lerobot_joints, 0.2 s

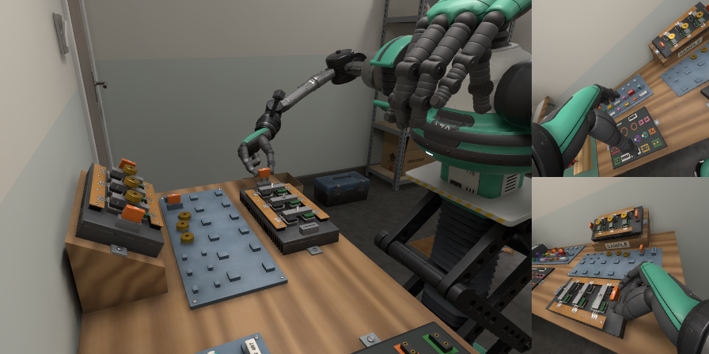R joints 85 100 -98 122 143 -24 -5, 429 -251 74, -1 81 -59, 100 0 -1, 14, tips 14 26 124, 15 66 125, 7 44 65, -10 42 58, -22 41 52. L joints 127 71 -78 122 90 -95 50, 431 242 319, 0 0 -100, -100 0 0, 96, tips 15 12 123, 21 -106 124, 4 -106 125, -13 -107 122, -28 -104 102. Torso joints 224. Base. Camera 736 500 387, -36 -85 -38, -92 39 0
{"right_j1.pos": 85.1, "right_j2.pos": 99.5, "right_j3.pos": -98.1, "right_j4.pos": 121.6, "right_j5.pos": 142.8, "right_j6.pos": -23.6, "right_j7.pos": -5.5, "right_grip.pos": 15, "right_thumb_x.pos": 14.1, "right_thumb_y.pos": 26.1, "right_thumb_z.pos": 124.4, "right_index_x.pos": 14.8, "right_index_y.pos": 66.1, "right_index_z.pos": 125.4, "right_middle_x.pos": 6.6, "right_middle_y.pos": 44.5, "right_middle_z.pos": 64.5, "right_ring_x.pos": -10.1, "right_ring_y.pos": 41.9, "right_ring_z.pos": 57.7, "right_little_x.pos": -21.9, "right_little_y.pos": 40.9, "right_little_z.pos": 52.3, "left_j1.pos": 126.6, "left_j2.pos": 71.3, "left_j3.pos": -78.0, "left_j4.pos": 121.5, "left_j5.pos": 89.5, "left_j6.pos": -94.6, "left_j7.pos": 49.9, "left_grip.pos": 100, "left_thumb_x.pos": 15.1, "left_thumb_y.pos": 12.0, "left_thumb_z.pos": 123.1, "left_index_x.pos": 21.1, "left_index_y.pos": -105.7, "left_index_z.pos": 124.2, "left_middle_x.pos": 4.0, "left_middle_y.pos": -106.2, "left_middle_z.pos": 125.3, "left_ring_x.pos": -12.5, "left_ring_y.pos": -106.9, "left_ring_z.pos": 121.6, "left_little_x.pos": -28.1, "left_little_y.pos": -104.4, "left_little_z.pos": 102.2, "t1.pos": 224.3, "forward.pos": 0.0, "left.pos": 0.0, "turn_left.pos": 0.0}

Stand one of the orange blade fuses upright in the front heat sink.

{"right_j1.pos": 85.1, "right_j2.pos": 99.3, "right_j3.pos": -98.5, "right_j4.pos": 121.4, "right_j5.pos": 143.3, "right_j6.pos": -23.4, "right_j7.pos": -6.2, "right_grip.pos": 0, "right_thumb_x.pos": 14.5, "right_thumb_y.pos": 32.1, "right_thumb_z.pos": 123.1, "right_index_x.pos": 15.4, "right_index_y.pos": 60.0, "right_index_z.pos": 124.0, "right_middle_x.pos": 6.6, "right_middle_y.pos": 44.6, "right_middle_z.pos": 64.8, "right_ring_x.pos": -10.2, "right_ring_y.pos": 42.0, "right_ring_z.pos": 57.3, "right_little_x.pos": -21.2, "right_little_y.pos": 40.9, "right_little_z.pos": 52.1, "left_j1.pos": 126.6, "left_j2.pos": 71.4, "left_j3.pos": -78.0, "left_j4.pos": 121.6, "left_j5.pos": 89.5, "left_j6.pos": -94.6, "left_j7.pos": 49.9, "left_grip.pos": 100, "left_thumb_x.pos": 15.1, "left_thumb_y.pos": 12.0, "left_thumb_z.pos": 123.1, "left_index_x.pos": 21.1, "left_index_y.pos": -105.7, "left_index_z.pos": 124.2, "left_middle_x.pos": 4.0, "left_middle_y.pos": -106.2, "left_middle_z.pos": 125.3, "left_ring_x.pos": -12.5, "left_ring_y.pos": -106.9, "left_ring_z.pos": 121.6, "left_little_x.pos": -28.1, "left_little_y.pos": -104.4, "left_little_z.pos": 102.2, "t1.pos": 224.3, "forward.pos": 0.0, "left.pos": 0.0, "turn_left.pos": 0.0}
